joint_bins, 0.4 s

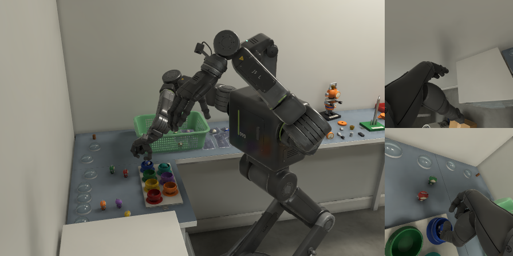R joints 100 79 -118 131 -137 91 -60, 354 -408 64, 0 0 -100, 46 -89 0, 12, tips 17 28 106, 18 66 108, 6 44 71, -10 39 62, -21 40 57. L joints 128 37 -73 81 86 -105 44, 483 198 517, 0 0 -100, -100 0 0, 96, tips 15 12 123, 21 -106 124, 4 -106 125, -13 -107 122, -28 -104 102. Torso joints 273. Base. Camera 1013 1034 952, -49 -76 -42, -84 54 0

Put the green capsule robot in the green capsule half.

130 127 136 82 132 73 53 32 128 128 128 128 128 128 128 128 129 128 128 129 128 128 129 128 128 128 128 128 128 128 255 128 128 128 128 128 128 128 128 128 128 128 128 128 128 128 128 128 128 128
